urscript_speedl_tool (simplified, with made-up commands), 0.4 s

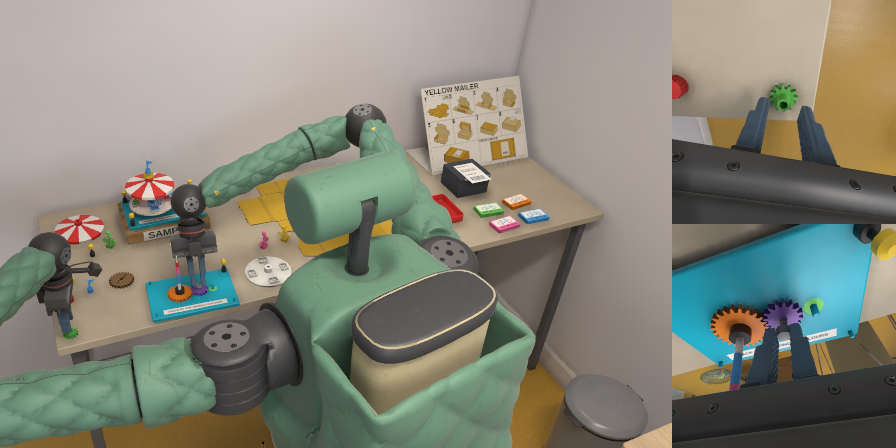R -289 1106 1280, 12 93 -35, 96 -1 29, 14. L -569 1111 1114, 1 100 0, 24 0 -97, 31. Camera 1155, 4 58 82, 100 -6 0

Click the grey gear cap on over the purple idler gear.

right: speedl(in_tool([0.002, 0.009, 0.002, 0.00, 0.00, 0.00]), a=5)
right: rq_move(255)
left: speedl(in_tool([0.006, -0.004, -0.003, 0.00, 0.00, 0.00]), a=5)
left: rq_move(182)
